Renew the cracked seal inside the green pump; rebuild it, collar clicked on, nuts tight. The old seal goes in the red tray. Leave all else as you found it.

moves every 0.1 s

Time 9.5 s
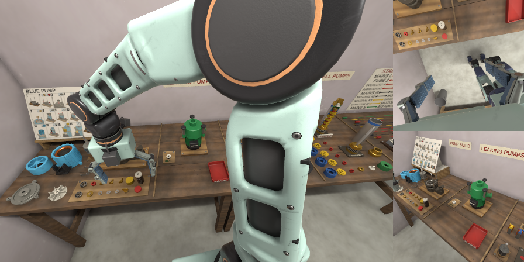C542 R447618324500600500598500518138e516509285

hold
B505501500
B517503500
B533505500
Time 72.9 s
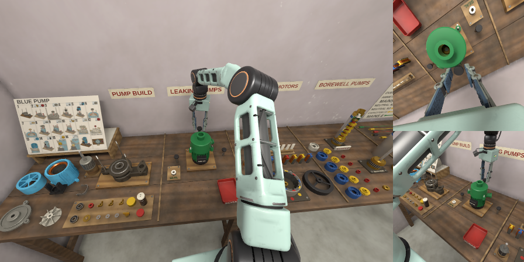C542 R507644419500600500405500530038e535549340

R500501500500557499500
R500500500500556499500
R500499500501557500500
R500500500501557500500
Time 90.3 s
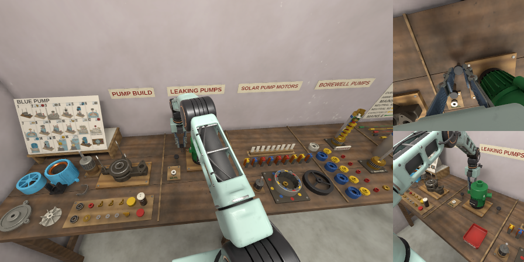C542 R480679420501600500599499515025e503571345

R500500500500500501516
hold
hold
hold
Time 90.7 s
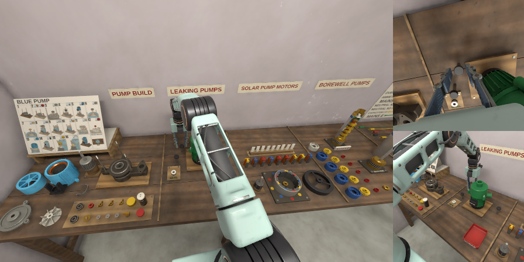C542 R480680420500600500599500515041e503570345

R500500500
hold
hold
hold
hold
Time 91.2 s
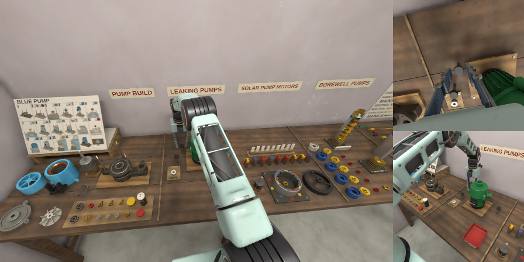C542 R480680420500600500599500515041e503570345

R500501500
hold
hold
hold
R500485500
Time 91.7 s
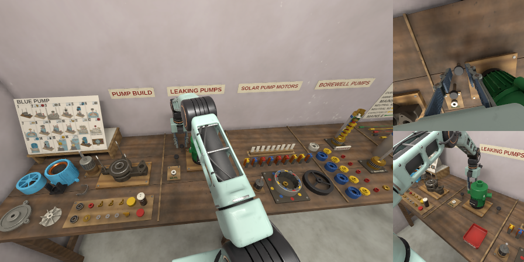C542 R480680420500600500599500515041e503571345

R500468500
R502454499500501500500e507474493
R505449497
R509446496499502500500
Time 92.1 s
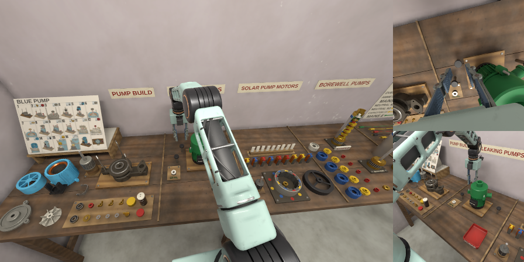C542 R481662420500600500599500514041e506559342

R513447492
R518450489500501499500
R524454486500501499517
R532461482499501500500
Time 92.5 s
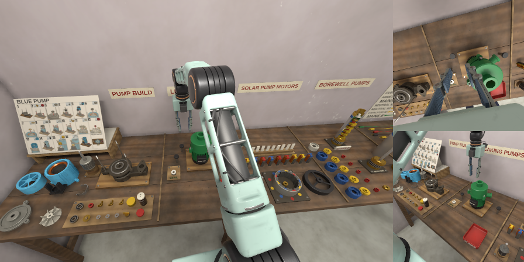C542 R488639415500600501599500512043e511543334

R538470478499501500500
R539486476499502500500
R537500477
R526514484
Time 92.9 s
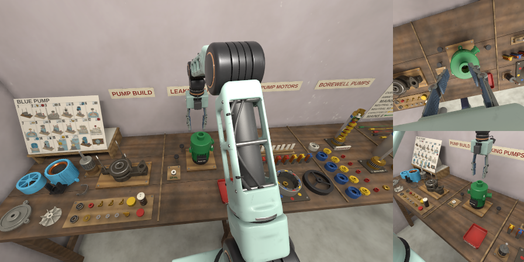C542 R503632407500600500599500510058e519530324

R514524492499501500500
R504527497
R501524499500501499500
R500514500
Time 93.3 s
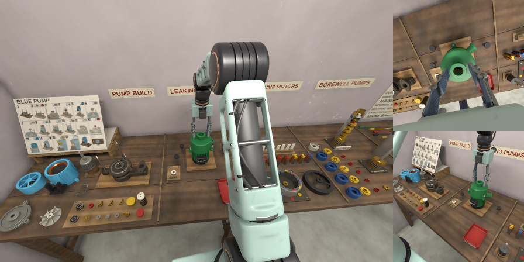C542 R508643403500600500600500509058e520532326

R500504500
R500500500
R500500500500500500475
hold
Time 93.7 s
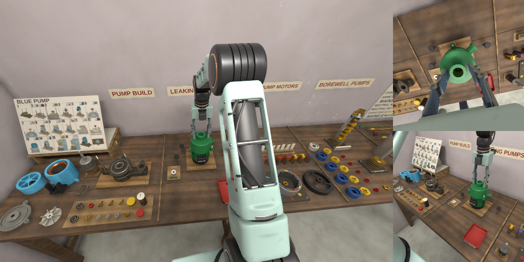C542 R508644403500600500600500509055e520532326

hold
hold
hold
hold
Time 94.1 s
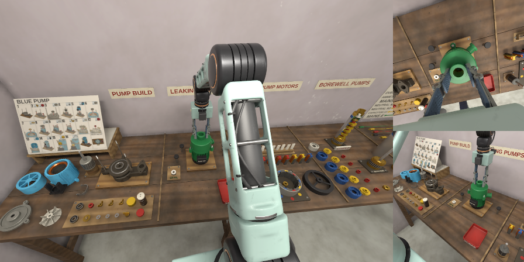C542 R508644403500600500600500509044e520532326

hold
hold
R500485500
R500469500
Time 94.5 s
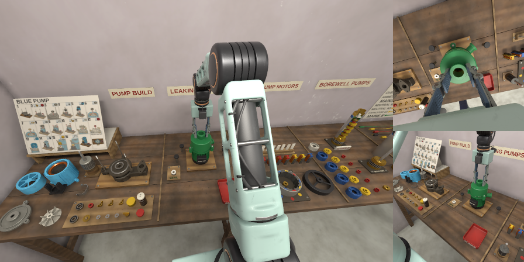C542 R508640402500600500600500509044e520531325

R500457499
R500457496
R500466486
R501477472
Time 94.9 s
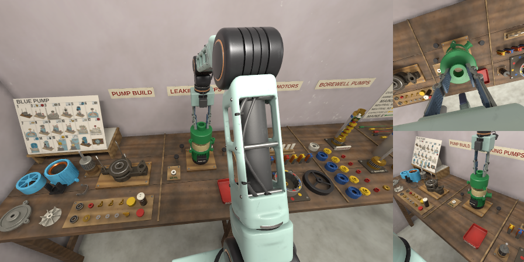C542 R509624398500600500600500509044e521525318

R501490458
R502500449
R502510446
R502516447
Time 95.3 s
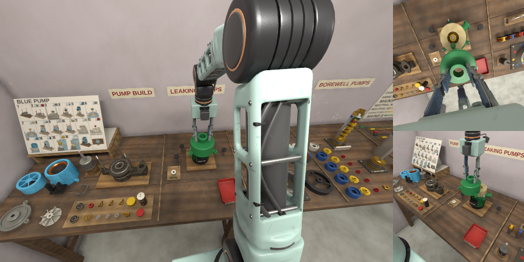C542 R509626377500600501600500509044e523514302

R502521450
R502525452
R502528454
R502532456
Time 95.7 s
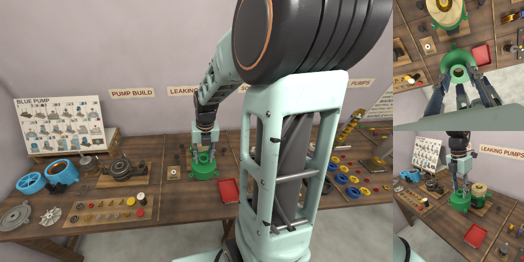C542 R510638356500600501600500509044e524510292

R502536460
R502539465
R502543470
R501546475
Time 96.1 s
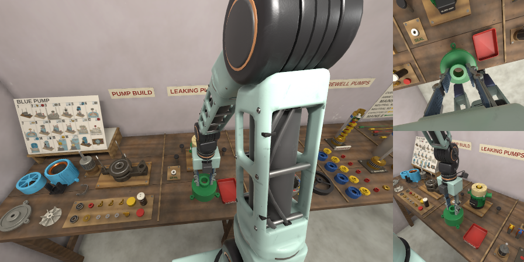C542 R510657341500600500600500509044e522511295

R500547482
R500544489
R501534495
R501521499
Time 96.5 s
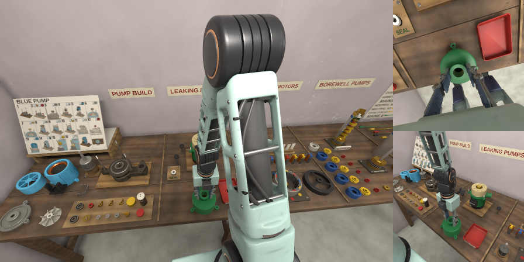C542 R511675337500600500600500509044e517520311

R500509500
hold
hold
hold
R500500499500500500514
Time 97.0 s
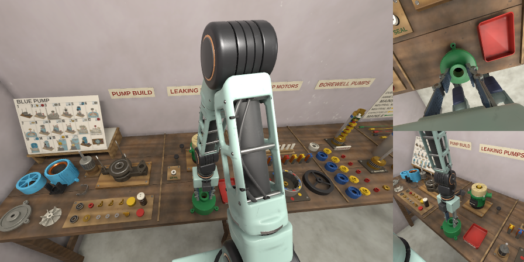C542 R511677337500600500600500509044e516522314

hold
hold
hold
hold
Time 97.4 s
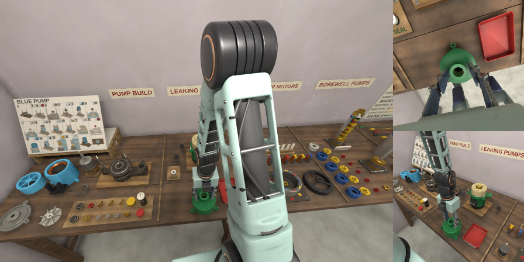C542 R511677337500600500600500509058e516522314

hold
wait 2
R500487501
R500473502500500500540
R500468510500500501540
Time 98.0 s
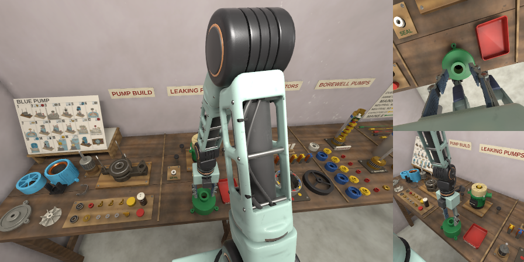C542 R511669338500600500600500509066e518518309

R499469521500500500540
R499472535500500500539
R498475543
R498479546
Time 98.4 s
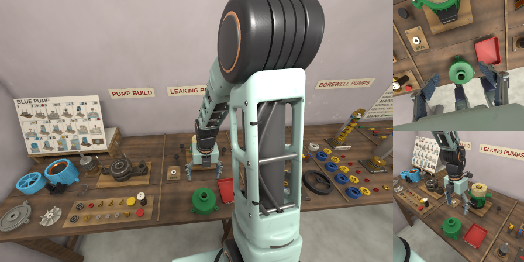C542 R510657354500600500600500509111e522515304

R498482548
R498484550
R498485549
R498487549
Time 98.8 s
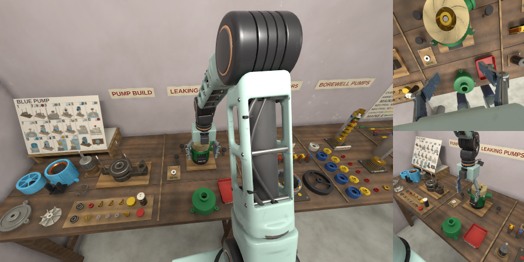C542 R509650375500600499600500509111e522519311

R498488551
R498490550
R498491548
R498495540
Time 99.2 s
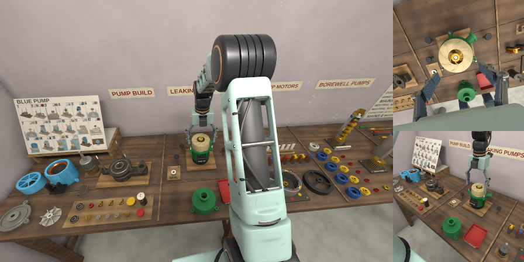C542 R509645396500600499600500509111e521528322

R499499531
R500509517
R500517506
R500522501
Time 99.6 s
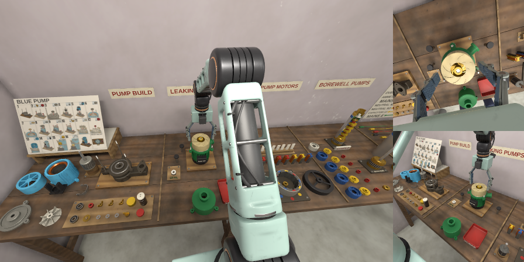C542 R508650403500600500600500509111e520534328

R500521500
R500513500
hold
hold
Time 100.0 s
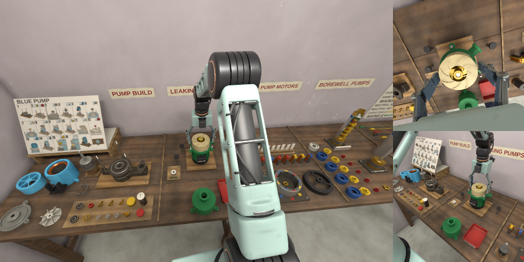C542 R508655403500600500600500509111e520537330

R500500500500500500481
hold
hold
hold
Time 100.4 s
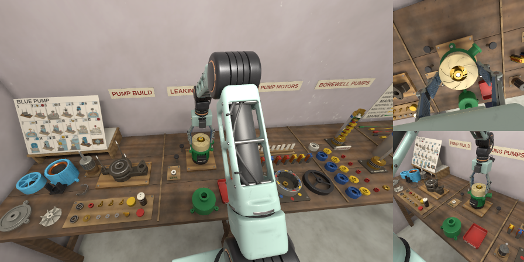C542 R508655403500600500600500509097e520537330

hold
hold
R500500499500500500493
hold
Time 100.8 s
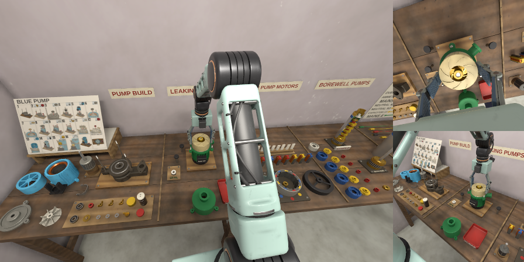C542 R508655403500600500600500509097e520536330

R500500500
hold
R500500500500500500504
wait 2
R500485500
R500471500
R502462500
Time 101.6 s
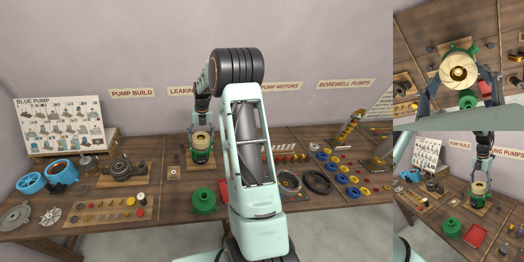C542 R508649403500600500600500509097e521534328

R506463498
R518467493
R531474487
R542487483
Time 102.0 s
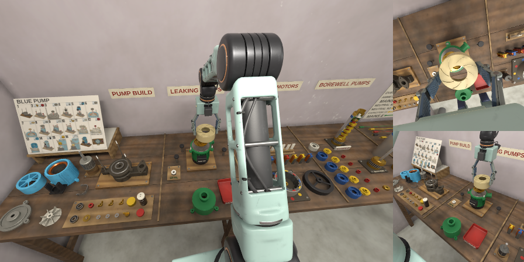C542 R516635400500600500600500509097e525526320

R546500482
R544515483
R541527484
R533537487
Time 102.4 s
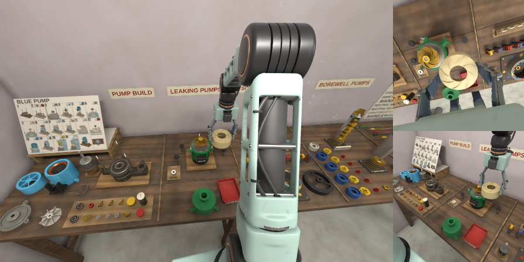C542 R533638393499600500600501509097e532524317

R526543490
R519547492
R515550494
R510550496
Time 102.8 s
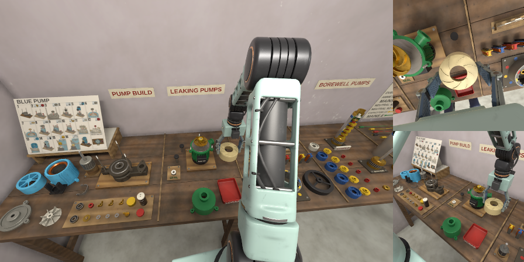C542 R544658388500600500600500509097e537531325

R507551498
R503549498
R501544499
R500532500
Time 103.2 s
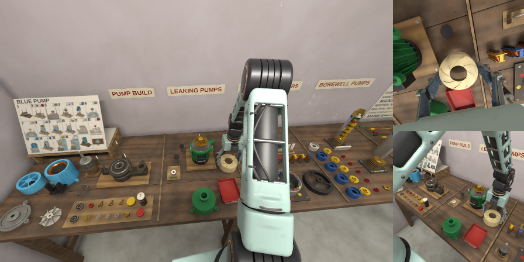C542 R547681387500600499600500509097e539543335

R500521500
R500510500
hold
R499500500
hold
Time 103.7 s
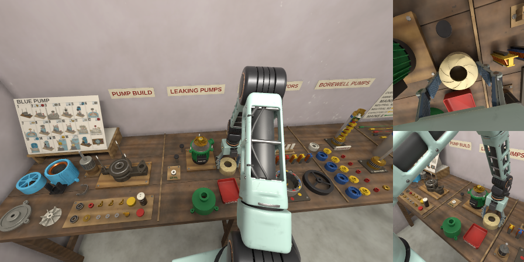C542 R547689388500600500600500509097e540546338

R500501500500500500514
hold
R500500500
hold
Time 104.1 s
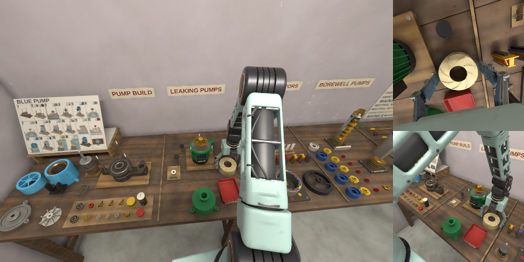C542 R547689387500600500600500509112e540547338

hold
hold
R500485500500499500500
R499468500500497500500
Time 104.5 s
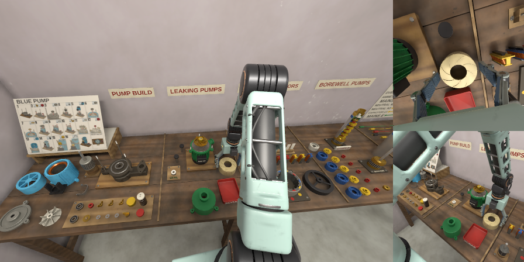C542 R547686387500600500600500509111e539545336

R495455501500493500500
R490451504500490500500
R484449507500488500500
R478451508499488500460
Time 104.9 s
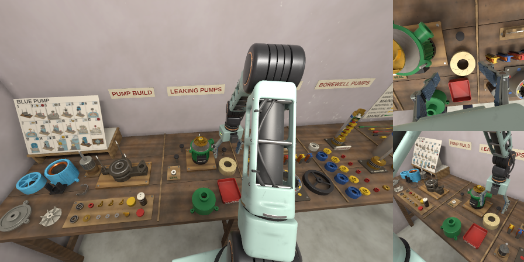C542 R541663390500600501597500525111e537533327

R473455511499489500460
R468458514500488500460
R464462515500488500500
R461468515499489500500
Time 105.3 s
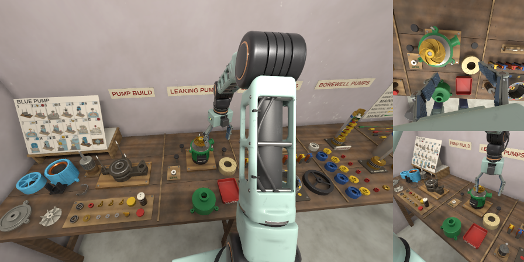C542 R527644396500600500591500542111e532527322

R458476517499493500500
R458487517500497500500
R465502515500499500460
R475515510500500500460
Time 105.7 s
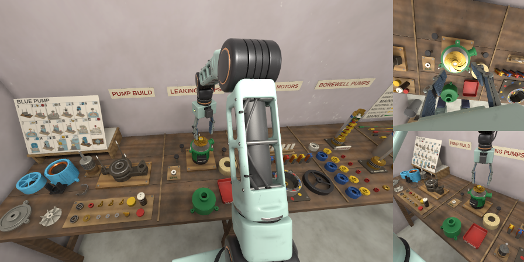C542 R510641402501600499589500546068e525530325

R488522505501500501462
R496522502501500501500
R500514500
hold
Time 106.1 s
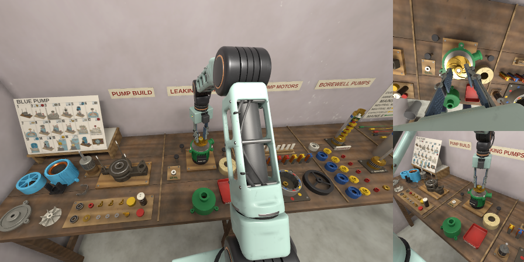C542 R508648403500600500589500546037e523534328

hold
R500500500500500500463
R500500500
hold
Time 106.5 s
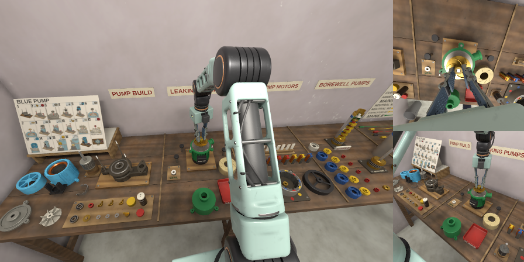C542 R508648403500600500589500546022e523534328

hold
hold
hold
hold
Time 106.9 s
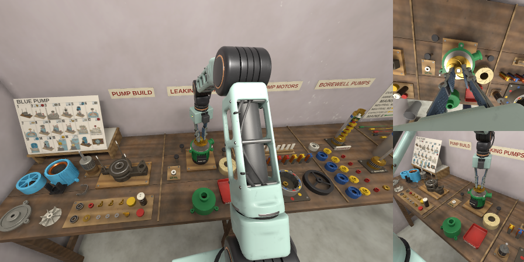C542 R508648403500600500589500546021e523534328

hold
R500495499
R500491500
R500487499
R500483499
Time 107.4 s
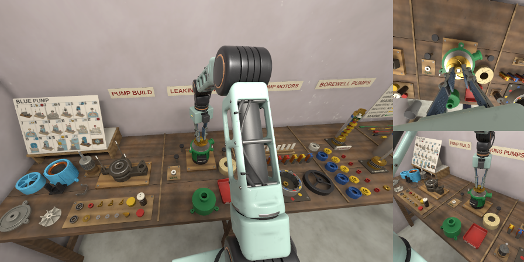C542 R508647402500600500589500546021e523533327

R500487499
hold
hold
hold
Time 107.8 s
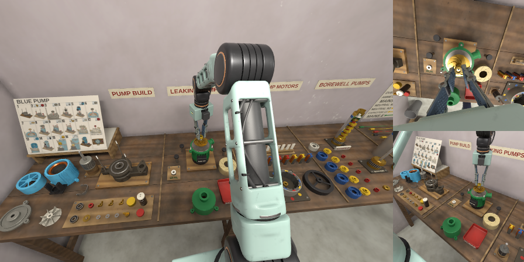C542 R508644403500600500589500546021e523532327

R502492496
R505485491
R509490479
R513503469
